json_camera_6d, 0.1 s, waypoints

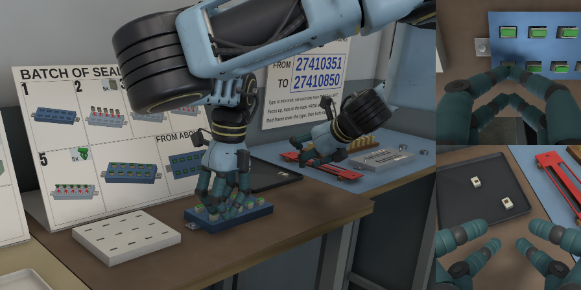R 205 25 1086, -35 40 85, 92 -4 40, 37, tips 19 -26 111, 19 27 111, -19 17 131, -19 -17 131. L 7 117 867, -8 96 28, 73 -14 67, 0, tips 18 7 131, 19 -7 131, -19 -6 130, -19 6 130. Base. Camera 394, 8 -96 -27
{"right": {"position": [0.205, 0.025, 1.086], "rotation": [-0.190, -0.916, 0.354, 0.916, -0.036, 0.400], "gripper": 0.037, "thumb": [0.019, -0.026, 0.111], "index": [0.019, 0.027, 0.111], "middle": [-0.019, 0.017, 0.131], "ring": [-0.019, -0.017, 0.131]}, "left": {"position": [0.007, 0.117, 0.867], "rotation": [-0.678, -0.261, 0.687, 0.730, -0.136, 0.669], "gripper": 0.000, "thumb": [0.018, 0.007, 0.131], "index": [0.019, -0.007, 0.131], "middle": [-0.019, -0.006, 0.130], "ring": [-0.019, 0.006, 0.130]}, "base": [0.000, 0.000, 0.000]}

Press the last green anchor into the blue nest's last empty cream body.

{"right": {"position": [0.205, 0.025, 1.086], "rotation": [-0.199, -0.916, 0.348, 0.914, -0.046, 0.402], "gripper": 0.036, "thumb": [0.019, -0.026, 0.111], "index": [0.019, 0.026, 0.110], "middle": [-0.019, 0.016, 0.130], "ring": [-0.019, -0.017, 0.131]}, "left": {"position": [0.007, 0.121, 0.868], "rotation": [-0.684, -0.252, 0.684, 0.725, -0.127, 0.677], "gripper": 0.000, "thumb": [0.018, -0.001, 0.127], "index": [0.019, 0.006, 0.124], "middle": [-0.019, 0.004, 0.125], "ring": [-0.019, -0.005, 0.125]}, "base": [0.000, 0.000, 0.001]}
